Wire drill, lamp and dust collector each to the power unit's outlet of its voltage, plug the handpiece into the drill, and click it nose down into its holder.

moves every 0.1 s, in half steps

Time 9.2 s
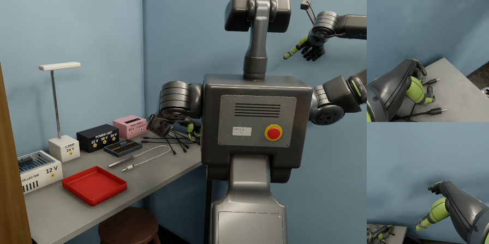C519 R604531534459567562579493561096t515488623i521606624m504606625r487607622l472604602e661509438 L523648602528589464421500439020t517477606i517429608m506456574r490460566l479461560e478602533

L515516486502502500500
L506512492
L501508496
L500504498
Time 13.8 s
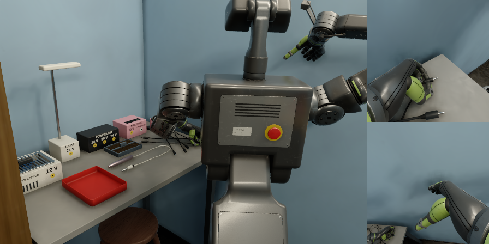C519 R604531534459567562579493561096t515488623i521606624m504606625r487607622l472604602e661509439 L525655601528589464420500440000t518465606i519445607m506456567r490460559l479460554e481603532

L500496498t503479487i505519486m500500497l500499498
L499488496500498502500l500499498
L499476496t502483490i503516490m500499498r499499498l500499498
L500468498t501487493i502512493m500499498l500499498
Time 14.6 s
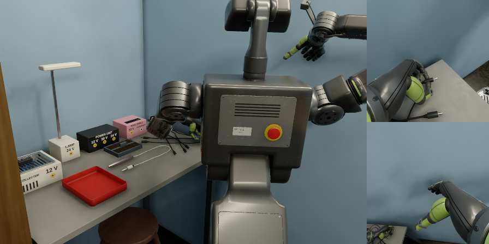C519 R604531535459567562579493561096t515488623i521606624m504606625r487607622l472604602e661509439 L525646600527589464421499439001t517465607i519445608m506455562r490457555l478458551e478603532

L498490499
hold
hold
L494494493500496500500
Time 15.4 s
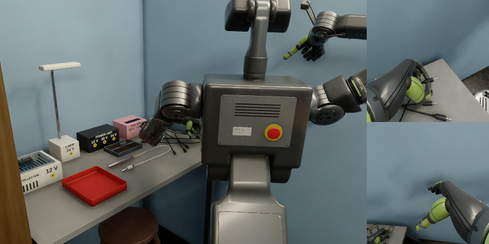C519 R604531535459567562579493561096t515488623i521606624m504606625r487607622l472604602e661509438 L519641595530589466429497429001t517465607i519445608m506454562r490457555l478458550e470608525

L450464452495470505500t503484491i503514491
L444460447495466505500t503482489i503516489
L443458444493464506500t504480487i504518487
L443462444493464506500t504478486i505520486
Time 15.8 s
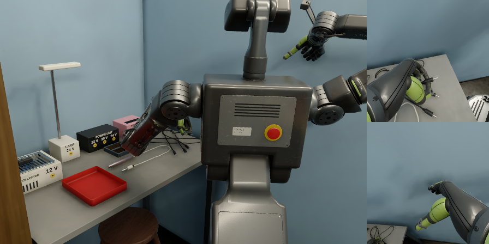C519 R604531534459567562579493561096t515488623i521606624m504606625r487607622l472604602e661509439 L507633584534589471450491414000t518465606i519445608m506454563r490457555l478458550e455613512

L444464445493464504500t504476484i505521484
L444466445493464504500
L444466447491464504500
L447468449490464502500
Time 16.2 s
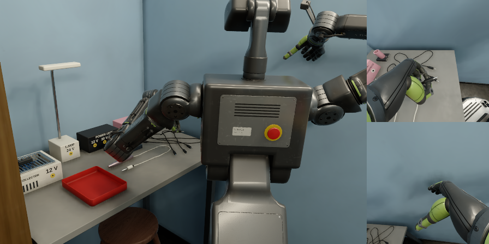C519 R604531534459567562579493561096t515488623i521606624m504606625r487607622l472604602e661509439 L495626572539589476477485404000t518464606i519444608m506454563r490457555l478458550e444612499

L447470449490464502500
L447474449490464502500
L447476449492464502500
L449478450492464502500
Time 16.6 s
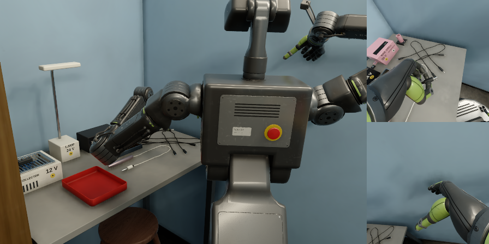C519 R604531534459567562579493561096t515488623i521606624m504606625r487607622l472604602e661509439 L484621561544588483504479402000t518464606i519444608m506454563r490457555l478458550e435608486

L449478450490464500500
L449480450490464500500
L450482452492464500500
L450484452491464498500
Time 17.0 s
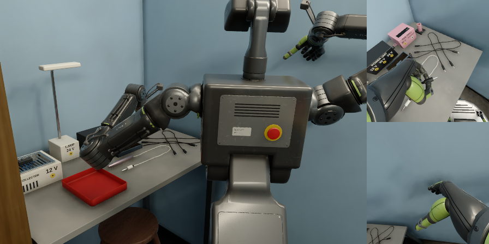C519 R604531534459567562579493561096t515488623i521606624m504606625r487607622l472604602e661509439 L472617551548587491531473409000t518464606i519444608m506454563r490457555l478458550e430606473

L450488454491464498500
L453490456491464498500
L454490455491464496500
L454492455491466496500e503498452
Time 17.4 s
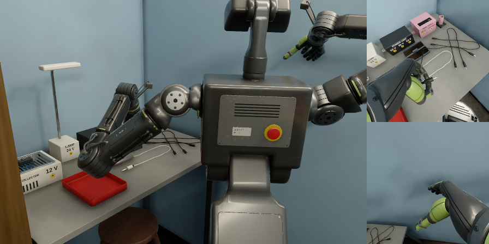C519 R604531534459567562579493561096t515488623i521606624m504606625r487607622l472604602e661509439 L463615542552586498551468420000t518464606i519444608m506454563r490457555l478458550e432608462

L453494456491464496500e492480442
L453496456491464496500t503479486i505521484e495480444
L454498455493464496500t502483490i504517488m500500499e503484444
L457500457493464496500t502485491i504515489e505480441
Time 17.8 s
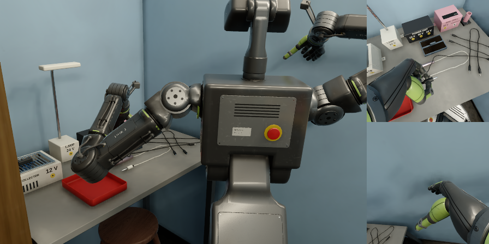C519 R604531534459567562579493561096t515488623i521606624m504606625r487607622l472604602e661509439 L453614533554584508569461439000t518465606i519445608m506454563r490457555l478458550e432604450

L457500459493464496500i503515490e503476444
L455502459494464493500t501489494i502511493e513490450
L457504459494464493500e516494453
L458506461494464493500e516488453
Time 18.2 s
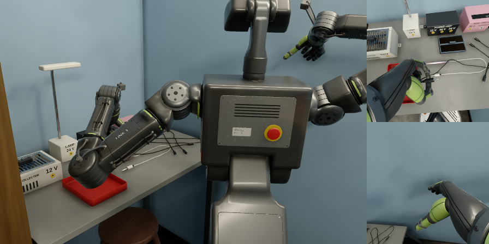C519 R604531534459567562579493561096t515488623i521606624m504606625r487607622l472604602e661509439 L443615523554582520581455462000t518465607i523445608m506455562r490457555l478458550e434601438

L460508462494466493500i498511493e521496458
L458510461496464493500e527508465
L460512462497464495500
L462514462496464493500
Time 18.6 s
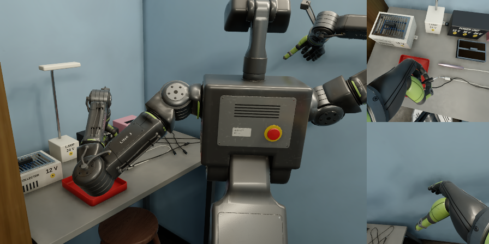C519 R604531534459567562579493561096t515488623i521606624m504606625r487607622l472604602e661509439 L432617514551579533586449489000t518465606i519445608m506455562r490457555l478458550e440602430

L462514462496464493500
L460516462498462492500
L463518464498462492500
L463520466498464492500
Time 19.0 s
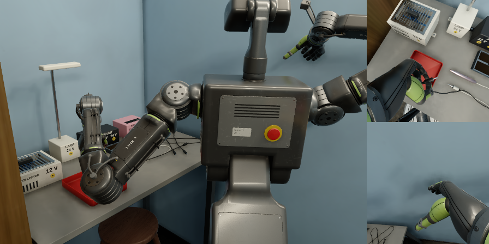C519 R604531534459567562579493561096t515488623i521606624m504606625r487607622l472604602e661509439 L424621507546577545582444511000t518465606i519445608m506455562r490457555l478458550e446605425

L465522465501464494500
L465524463501464494500
L465524465500464492500
L465526467500464492500
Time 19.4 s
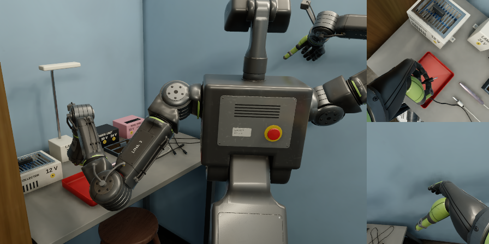C519 R604531534459567562579493561096t515488623i521606624m504606625r487607622l472604602e661509439 L415627498535574558571439535000t518465606i519445608m506455562r490457555l478458550e453608422

L465528467503464493500
L467530467503462493500
L470532468503462493500
L468534471503464495500
